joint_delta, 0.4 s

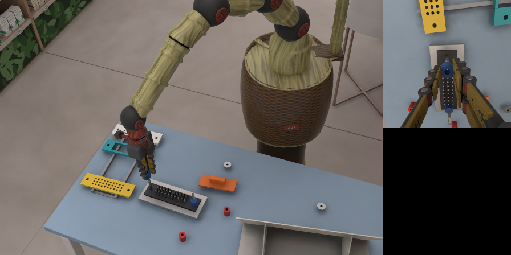R joints 53 38 28 67 0 48 -119, 443 -556 136, -1 1 -100, -91 41 1, 22. Torso joints 409. Base. Camera 1523 -297 1489, -69 -5 -72, 1 100 -8

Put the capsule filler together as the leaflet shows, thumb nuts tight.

R500510506498499483502494 B500500500
